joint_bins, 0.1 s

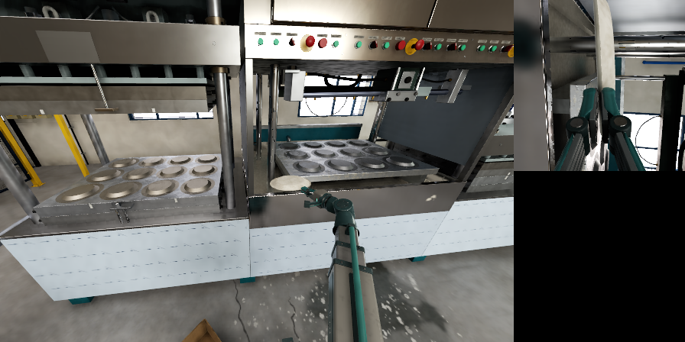R joints 27 100 44 51 70 -50 21, 749 -175 1047, 93 33 -14, 13 5 99, 2. Torso joints 488. Base. Camera 46 158 1510, 89 -11 -43, -13 -99 0

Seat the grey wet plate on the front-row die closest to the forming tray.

124 128 124 124 130 123 126 0 128 128 128 128
